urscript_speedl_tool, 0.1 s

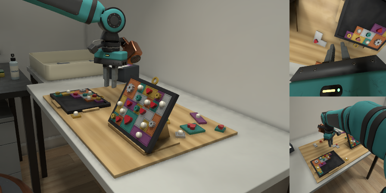R -117 264 917, -2 100 -3, -91 -1 40, 20. Camera 354, 1 32 95, 100 -3 0

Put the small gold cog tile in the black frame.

speedl(in_tool([-0.020, -0.225, -0.026, -0.11, 0.16, 0.89]), a=5)
rq_move(210)
